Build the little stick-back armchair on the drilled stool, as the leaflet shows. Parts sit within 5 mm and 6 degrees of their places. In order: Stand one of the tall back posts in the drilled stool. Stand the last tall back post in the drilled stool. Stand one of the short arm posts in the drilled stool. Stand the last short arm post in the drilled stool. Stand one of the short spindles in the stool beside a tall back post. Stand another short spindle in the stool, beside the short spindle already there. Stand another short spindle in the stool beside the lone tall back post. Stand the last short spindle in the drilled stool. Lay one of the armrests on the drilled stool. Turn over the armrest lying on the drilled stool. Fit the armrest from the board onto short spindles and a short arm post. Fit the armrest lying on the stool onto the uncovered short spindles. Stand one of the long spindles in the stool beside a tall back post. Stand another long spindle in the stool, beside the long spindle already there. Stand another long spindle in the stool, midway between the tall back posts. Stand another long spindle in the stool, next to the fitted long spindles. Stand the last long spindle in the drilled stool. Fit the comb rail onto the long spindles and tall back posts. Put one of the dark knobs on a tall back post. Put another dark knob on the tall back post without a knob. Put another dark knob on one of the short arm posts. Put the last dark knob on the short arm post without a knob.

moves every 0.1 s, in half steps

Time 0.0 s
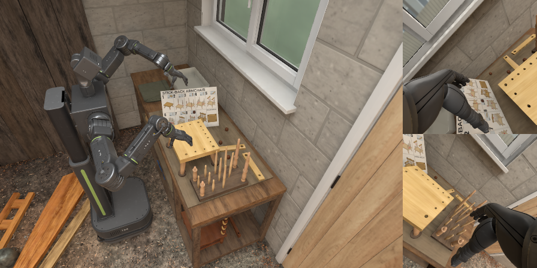C543 R480715460500600500593500537081t513490603i518589604m503590605r489590602l476588586e415700396 L470703578500600500407500462080t513510603i518411604m503410605r489410602l476412586e384655612

R497498501 L497498501
L493494510
L485486527
L474476555
L462464585
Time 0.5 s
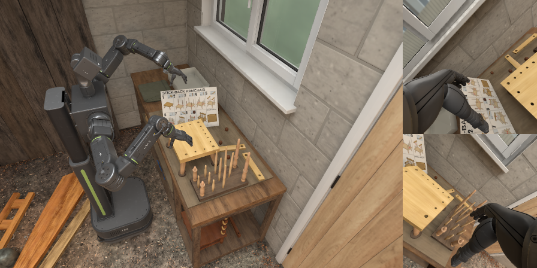C543 R480715460500600500593500537081t513490603i518589604m503590605r489590602l476588586e415700396 L468701583500600500407500462080t513510603i518411604m503410605r489410602l476412586e382655614

L454458605e434510550
L451454614e430510549
L451454614e432514543
L451452613e435516538
L458460600e448518532
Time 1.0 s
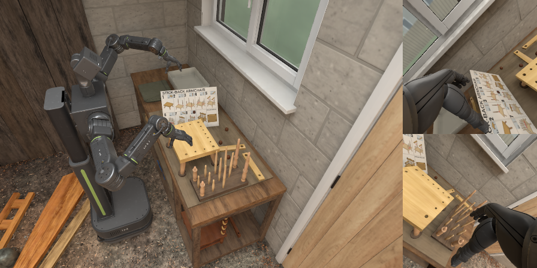C543 R480715460500600500593500537081t513490603i518589604m503590605r489590602l476588586e415700396 L458691607500600500407500462080t513510603i518411604m503410605r489410602l476412586e367658624

L467470578e462512521
L478482550
hold
hold
hold
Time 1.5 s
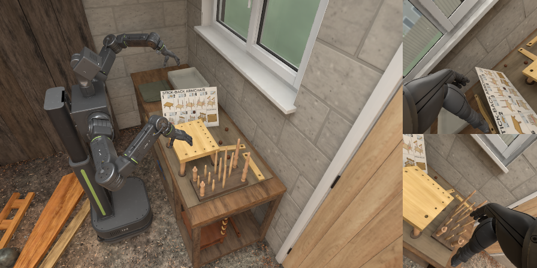C543 R480715460500600500593500537081t513490603i518589604m503590605r489590602l476588586e415700396 L455688615500600500407500462080t513510603i518411604m503410605r489410602l476412586e361660627

hold
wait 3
L496498501
L494498500
hold
hold
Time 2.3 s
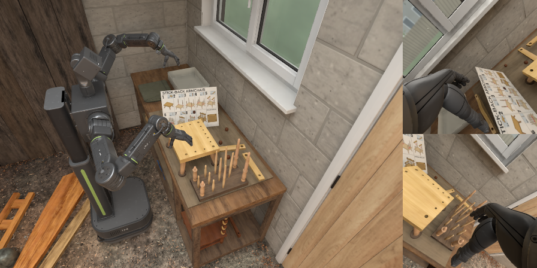C543 R480715460500600500593500537081t513490603i518589604m503590605r489590602l476588586e415700396 L455688615500600500407500462080t513510603i518411604m503410605r489410602l476412586e361660627

hold
hold
B503496501
B509485502
B518471504
B525460505
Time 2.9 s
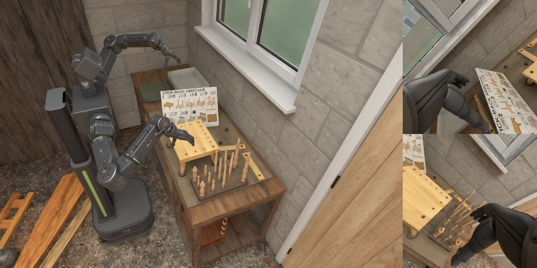C543 R484714458501600499592500538081t513490603i518589604m503590605r489590602l476588586e422700393 L458688614500600499408500462080t513510603i518411604m503410605r489410602l476412586e366660623

B528455505
B526457505
B521465504
B513478503
hold
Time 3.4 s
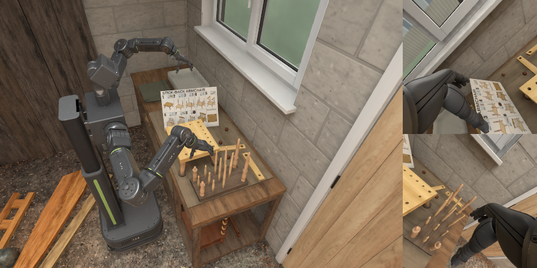C543 R506716445499600501592500539081t513490603i518589604m503590605r489590602l476588586e442700381 L477688599499600500408499460080t513510603i518411604m503410605r489410602l476412586e382660610

hold
hold
hold
hold
hold
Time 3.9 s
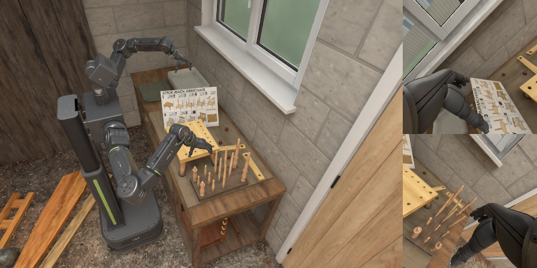C543 R505715446500600500592500540081t513490603i518589604m503590605r489590602l476588586e442700381 L476688601500600500408500460080t513510603i518411604m503410605r489410602l476412586e382660610

hold
hold
hold
hold
hold
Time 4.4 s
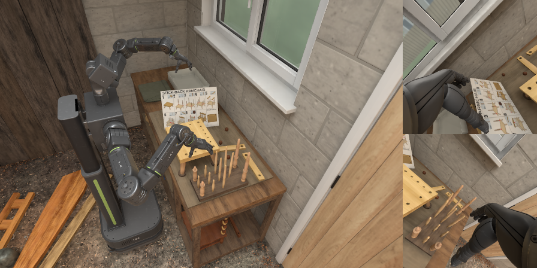C543 R505715446500600500592500540081t513490603i518589604m503590605r489590602l476588586e442700381 L476688600500600500408500460080t513510603i518411604m503410605r489410602l476412586e382660610

hold
hold
hold
R501500498504502501500
R506502494508504502500
R514506490513506504500
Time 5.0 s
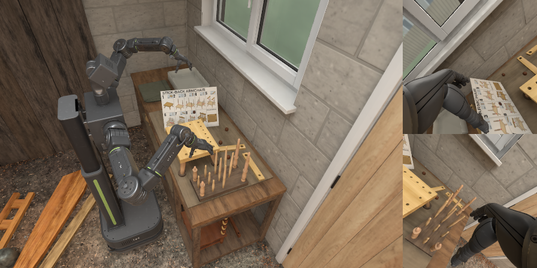C543 R506715445499600502592500539081t513490603i518589604m503590605r489590602l476588586e442700381 L476688600500600500408500460080t513510603i518411604m503410605r489410602l476412586e382660610

R519510487519506506500e497524501
R523516486525508508500e497536501
R531520489530510510500e503544505
R538526493536510512500e504548508
R544532501542508513500e510554514
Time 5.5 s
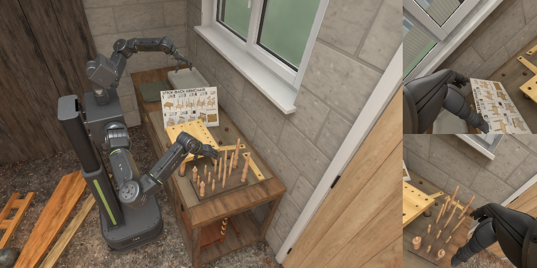C543 R511719444493598521594499533081t513490603i518589604m503590605r489590602l476588586e441708381 L476688600500600500408500460080t513510603i518411604m503410605r489410602l476412586e382660610

R548536513546506515500e522560524
R554538528548506515500e531564533
R560538549548502513500e541564542
R563538571548500513500
R566534595546494513500e565550565
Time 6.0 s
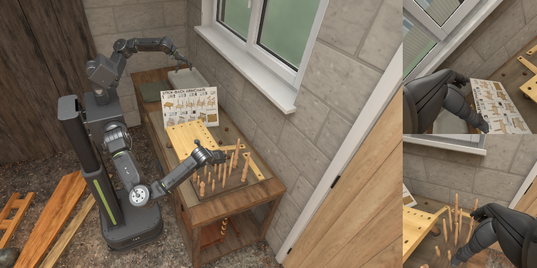C543 R522726449485585550595500530081t513490603i518589604m503590605r489590602l476588586e448721388 L476688600500600500408500460080t513510603i518411604m503410605r489410602l476412586e382660610

R567530618541490511500e574538576
R564526640533482508500e587522591
R557522657524476503500e591508603
R548518671512470495500e593486610
R541510675500466487500e591464617
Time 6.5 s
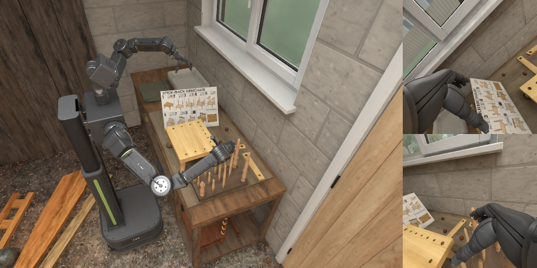C543 R537732481470568567590498543081t513490603i518589604m503590605r489590602l476588586e466725407 L476688600500600500408500460080t513510603i518411604m503410605r489410602l476412586e382660610

R534500668490464478500e586442620
R533484653482466471500e575422619
R535468633474470462500e562406614
R540452605468476456500e548392606
R543442575465482453500e535388595
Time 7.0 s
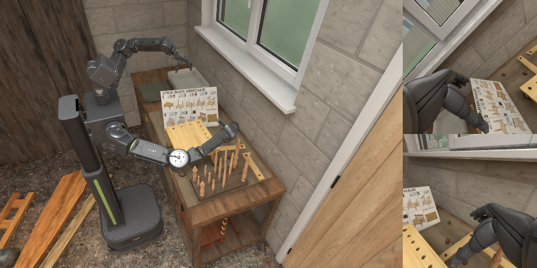C543 R545730512470582549575489565081t513490603i518589604m503590605r489590602l476588586e481709431 L476688600500600500408500460080t513510603i518411604m503410605r489410602l476412586e382660610

R546438540462488454500e519388579 Le504498499
R546442506459494458500e508398561
R546454475459500464500e499412542
R541468450460504473500e494428525
R533484435464508482500e494444513
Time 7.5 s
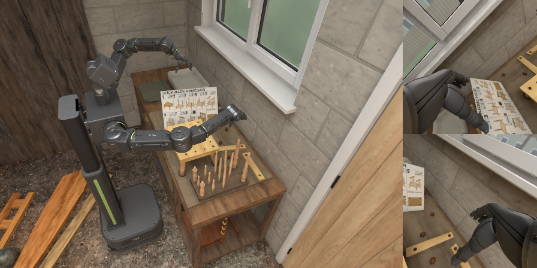C543 R556720513494597522568488572081t513490603i518589604m503590605r489590602l476588586e483688443 L476688601500600500408500460080t513510603i518411604m503410605r489410602l476412586e382659610

R527498429466508489500e492462506
R520504431471510493500e496472501
R515506440478508497500e494480500
R509504452484506497500
R503502470490504499500
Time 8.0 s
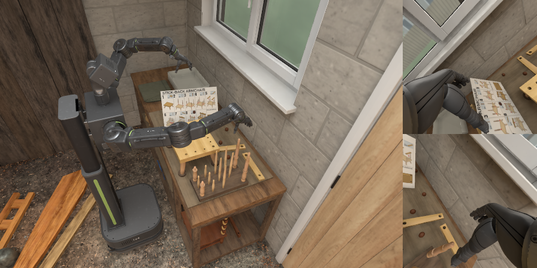C543 R561720499500600503572498569081t513490603i518589604m503590605r489590602l476588586e482681442 L476688600500600500408500460080t513510603i518411604m503410605r489410602l476412586e382659610

hold
R497500495
hold
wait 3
R494498498
R492498498
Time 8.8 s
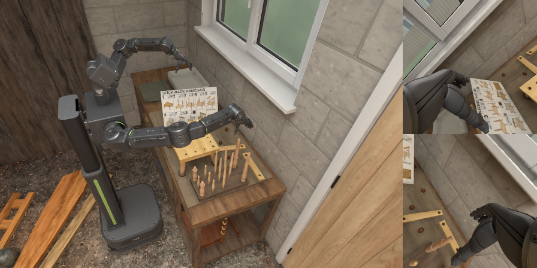C543 R561721497500600500573500569081t513490603i518589604m503590605r489590602l476588586e482681441 L476688600500600500408500460080t513510603i518411604m503410605r489410602l476412586e382659610

hold
hold
hold
hold
R498502499t500506501i500494501m500494500r500494500l500496502
R496508499t500511501i500489501m500488500r500488500l500491504
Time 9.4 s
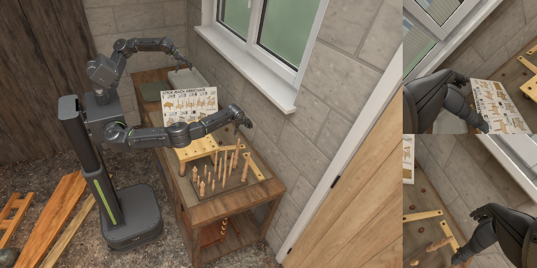C543 R561721497500600500573500569080t513493604i518585605m503586605r490586602l476585587e482681441 L476688600500600500408500460080t513510603i518411604m503410605r489410602l476412586e382659610

R496512499t500511501i500488501m500488500r500488500
R496514499t500512500i500489500m500488500r500488500l500495502
R498514499t500511500i500489500m500488500r500488500l501493502
R498518499t500512500i500489500m500488500r500488500l501489502
R496524499t500512500i500489500m500488500r500488500l500485502
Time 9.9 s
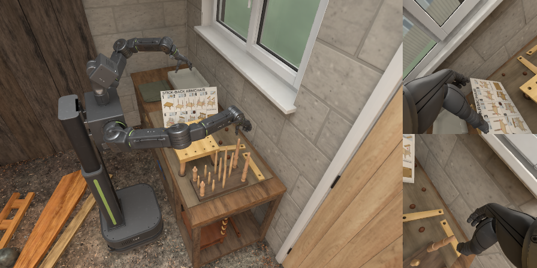C543 R561724497500600500573500569043t513511605i518567606m503567605r490567602l477571591e482682440 L476688600500600500408500460080t513510603i518411604m503410605r489410602l476412586e382659610

R496532499t500511500m500493500r500495500l500487501
R497536497t501511498i500494499m500497499r500495500l500493500
R496536499t500499500i500497500m500498500l500500499
R496536499t500501500i500498500m500497500r500497500l500499500
R496532499t501514496i500491498m500495499
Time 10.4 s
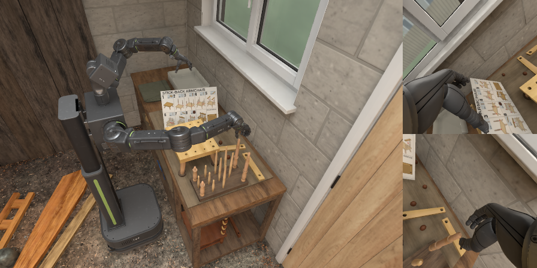C543 R561732497500600500573500569028t513519604i518559605m503560605r490560602l477562592e482686439 L476688600500600500408500460080t513510603i518411604m503410605r489410602l476412586e382659610

R498528499t500501500i500499500m500498500
R496526499t500507498i500496499m500497499e502506507
R496524499t499493502i500504501m500501501e502506507
R496522499
R496522499
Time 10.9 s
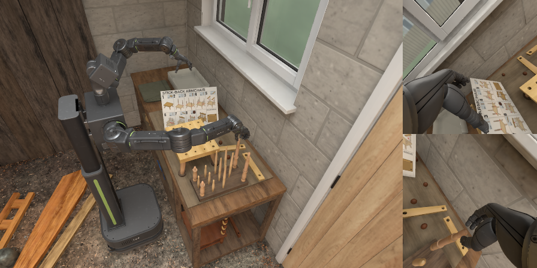C543 R561738497500600500573500569024t513522604i518558605m503558605r490559602l477561592e483687439 L476688600500600500408500460080t513510603i518411604m503410605r489410602l476412586e382659610

R498520499
R498518499
R498518499
R496518499
R496516499
